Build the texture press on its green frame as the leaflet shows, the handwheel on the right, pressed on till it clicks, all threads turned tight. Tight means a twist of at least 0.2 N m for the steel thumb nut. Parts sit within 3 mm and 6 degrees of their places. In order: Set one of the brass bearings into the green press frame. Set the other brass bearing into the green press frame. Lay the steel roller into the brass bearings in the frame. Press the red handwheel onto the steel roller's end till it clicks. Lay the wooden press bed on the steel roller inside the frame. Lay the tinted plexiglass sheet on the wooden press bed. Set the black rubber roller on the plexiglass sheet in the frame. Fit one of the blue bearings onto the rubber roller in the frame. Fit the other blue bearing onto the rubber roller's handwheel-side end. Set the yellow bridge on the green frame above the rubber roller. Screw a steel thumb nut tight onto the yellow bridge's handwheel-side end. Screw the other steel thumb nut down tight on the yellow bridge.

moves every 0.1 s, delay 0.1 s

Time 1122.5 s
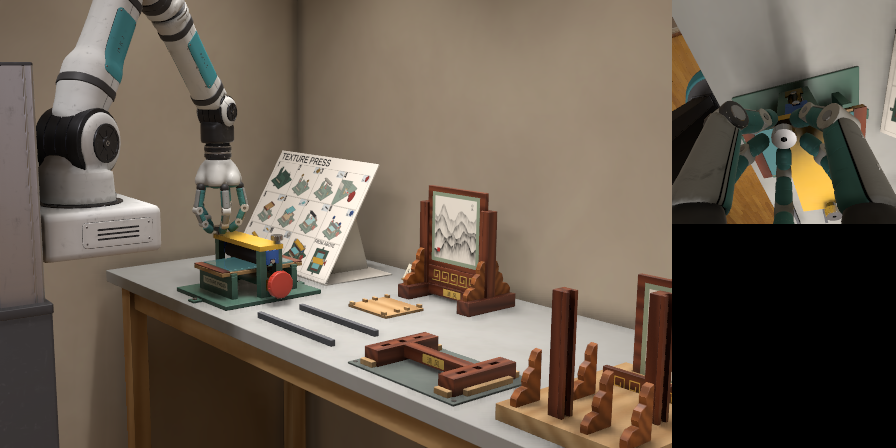C510 R438590759500600500590500457034t500476646i523492647m515521646r485520647l476493646e408457691

R500499498500448500500
R500499499500448500500
R500499499500448500500
R499499499500447500500
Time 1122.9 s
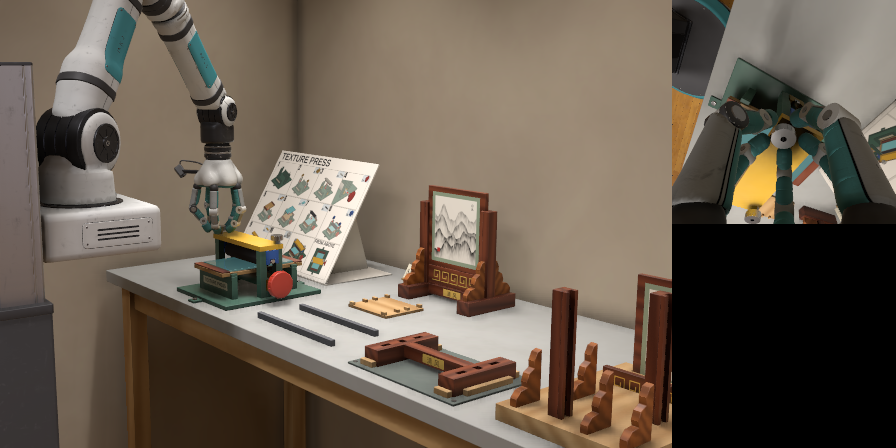C510 R438590759500600500591500541033t500476646i523492646m514520646r486520647l477493646e408457691

R499499498500446500500
R500499498500445500500
R500499499500445500500
R500499499500446500500
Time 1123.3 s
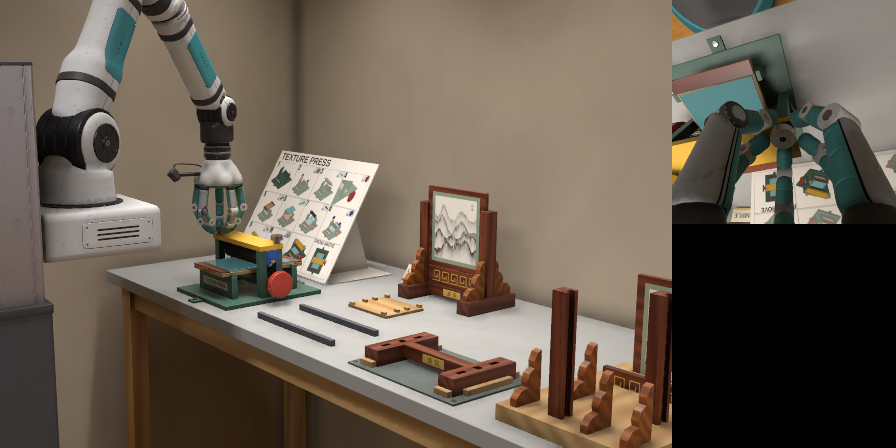C510 R437590759500600500543500590033t500476646i523492646m514520646r486520647l477493646e408457691

R500499499500446500500
R500499498500447500500
R500499499500448500500
R499499499500448500500
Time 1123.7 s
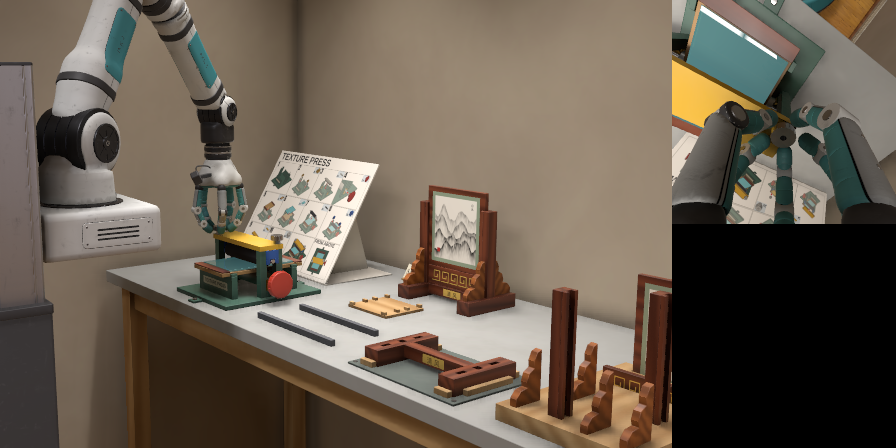C510 R438590759500600500465500594033t500476646i523492646m514520646r486520647l477493646e408457691

R499499499500448500500
R500499498500448500500
R500499498500448500500
R500499499501448500500
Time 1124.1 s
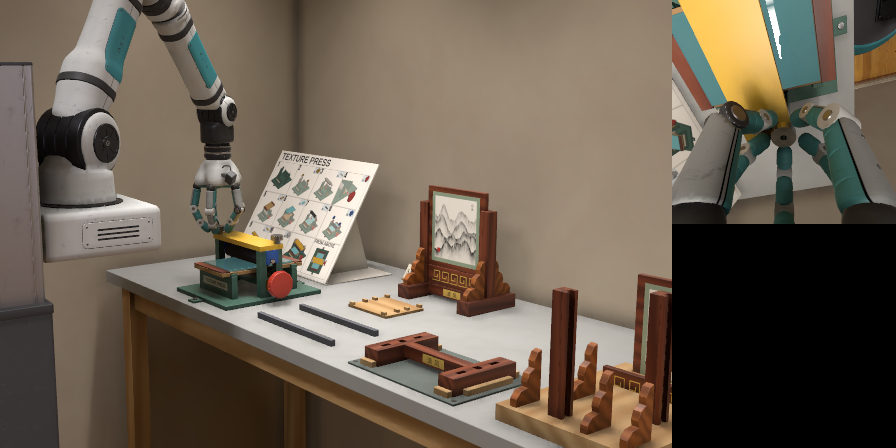C510 R437590759500600500410500543033t500476646i523492646m514520646r486520647l477493646e408457691

R500499499501448500500
R500499498500448500500
R499499498500448499500
R499499499500448500500
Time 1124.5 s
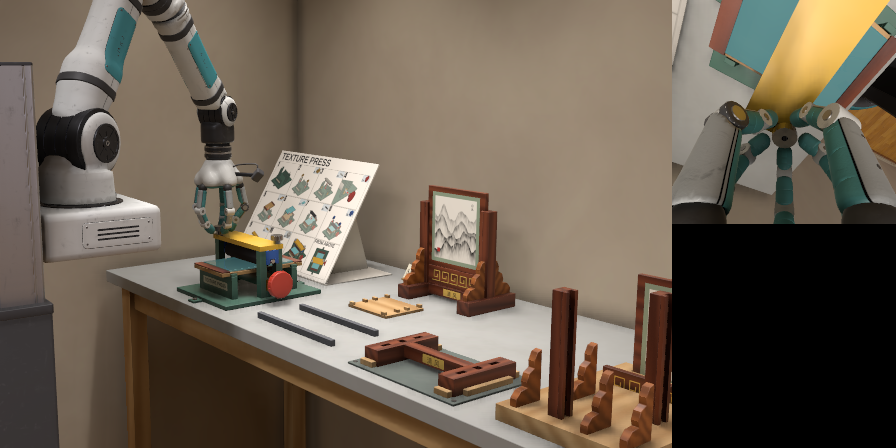C510 R438590759500600500405500468033t500476646i523492646m514520646r486520647l477493646e408457691

R500499499500458500500
R501499499500478500500
hold
hold
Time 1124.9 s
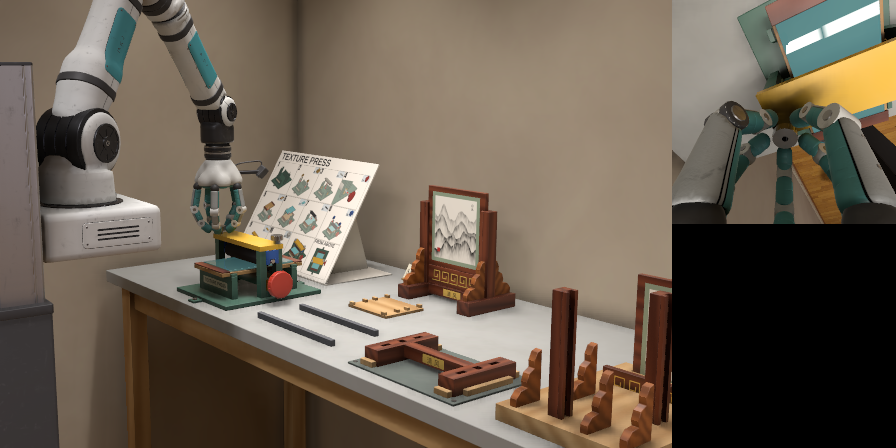C510 R438590759500600500438500421033t500476646i523492646m514520646r486520647l477493646e408457691

Rt500501500i499500500m499499500r500499500l501500500
R499499499501501500500t500505500i496502500m497497500r502496500l504501500
R499499499501502500500m497496500
R500499498500507500500t500505500i495502500m497496500r503496500l504501500
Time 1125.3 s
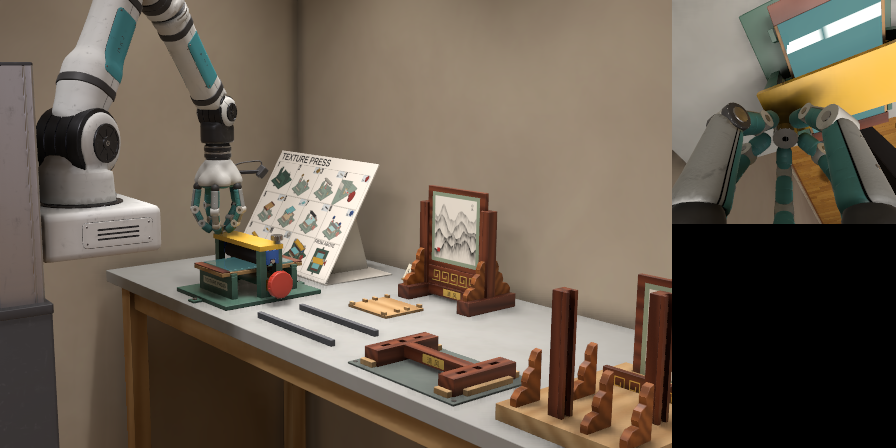C510 R437590759500600501438500421028t500479647i521493647m513518647r487518647l479493646e408457691

R500499498500524500500t500505500i495501500m497496500r503496500l504501500
R500499499500542500500t500499500i499500500m500499500r503496500l504501500
R499499499500551500500t500499499r500500499l505502500
R499500499500553500500t500504498i495503497m496496497r503495497l504501498
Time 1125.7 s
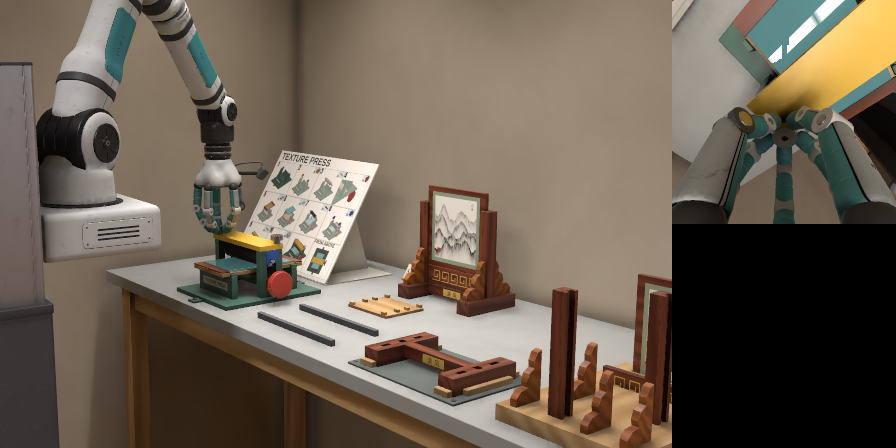C510 R438590759500600500411500455023t500481647i519493647m512516647r489516648l483494647e408457691

R500500498500553500500t500511496i486506493m491489493r508489493l511504493
R500499498500553500500t500516493i479509488m487483488r512483489l518506488
R499499498500553500500t500516492i478509487m486482487r513482487l520506487
R499499499500553500500m487482487
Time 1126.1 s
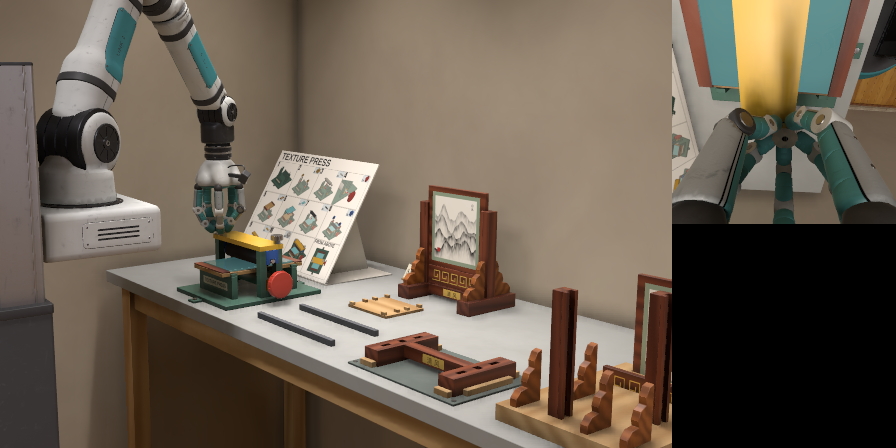C510 R438590759500600500405500531019t500483646i517492647m511515646r490514646l484496646e408457691

R499499499500553500500i480509487
R499499499501553500500t500515491
R499499499501553500500r514484487
R499499499500554501500
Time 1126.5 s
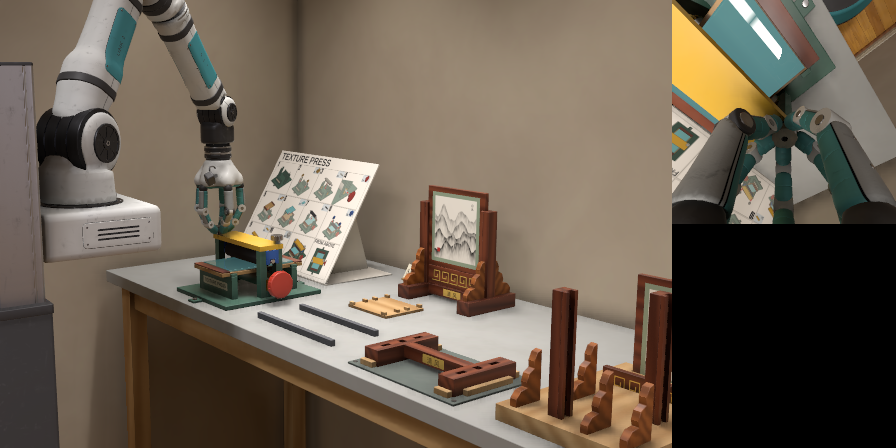C510 R438590759501600500455500589019t500483646i516492646m511514646r489513646l484496646e408457691

R499499500500554501500
R499499500500553500500
R499499500501553500500i481510487l520504487
R499499500501553500500
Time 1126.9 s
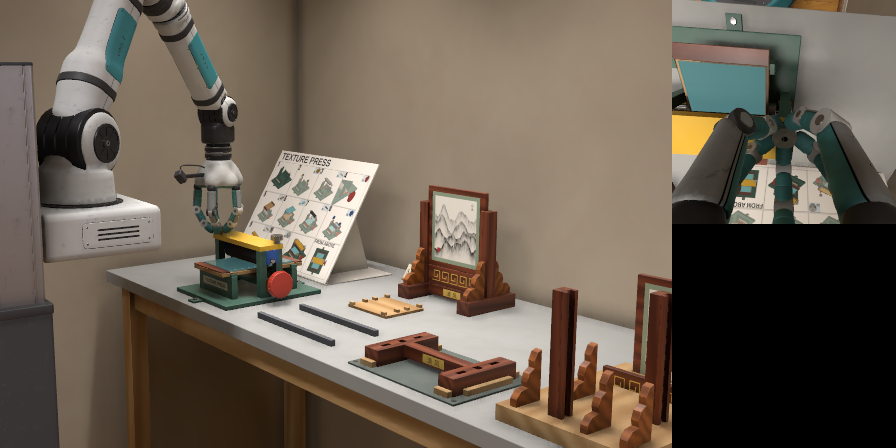C510 R438590758500600500532500595019t500483646i516492646m511514646r490514646l484496646e408457691

R499498500500553500500
R499498500500553500500
R499499500501548500500
R499498500501529500500l520503488
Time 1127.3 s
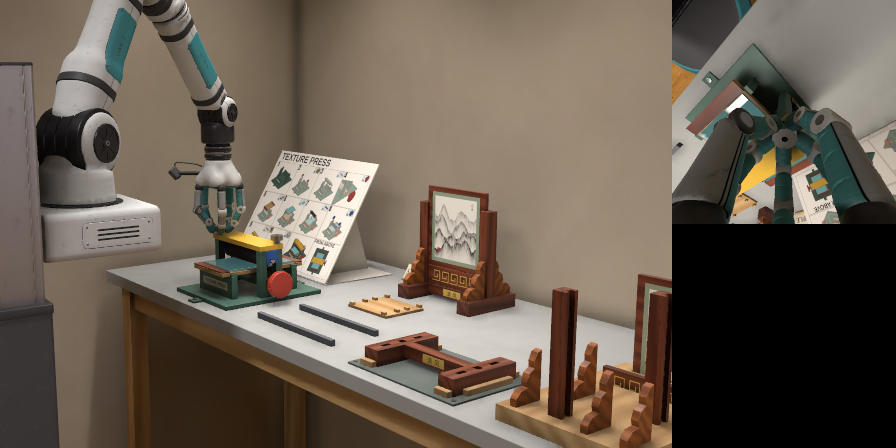C510 R438590758500600500589500545019t500483646i516493646m511514646r489514646l484496646e408457691

hold
hold
R499498500500503500500
R500498500500518500500
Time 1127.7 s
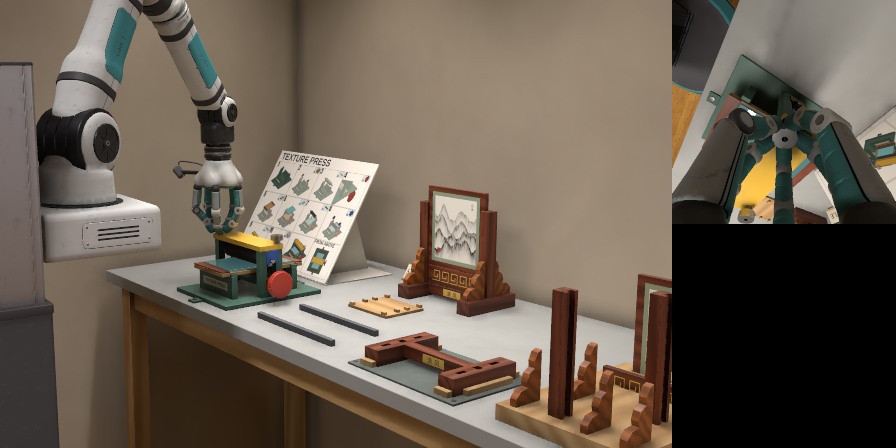C510 R438590758500600500596500529019t500483646i516492646m511514646r490514646l484496646e408457691

R500498500501535500500
R500498500501543500500t499515491i481511488m486483488r514483487
R500498500500545500500
R500498501500545500500i481512488l520501489
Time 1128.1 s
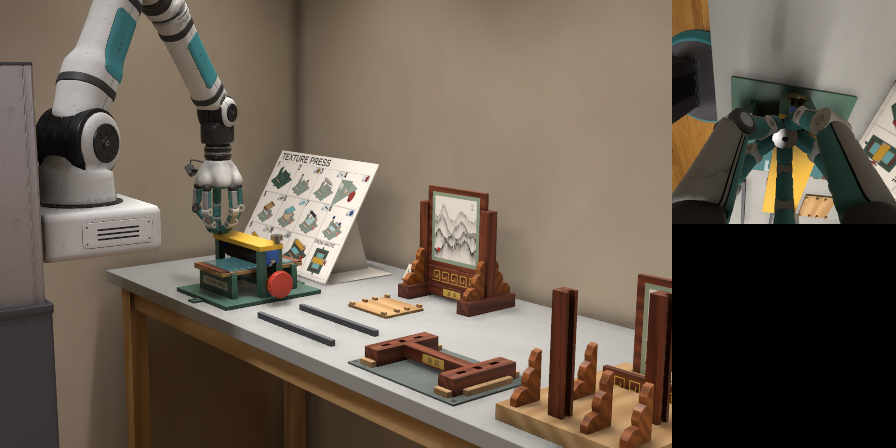C510 R437590758500600500598500479019t500484646i516492646m512514646r491514646l484497646e408457691

R500499501501542500500
R500498500501526500500t499515491i482514487m483485487r511481487l520499489
R501498500500510500500t499515492i482516487m481486487l520497489
Rt499515492i482517487r508479487l520496489
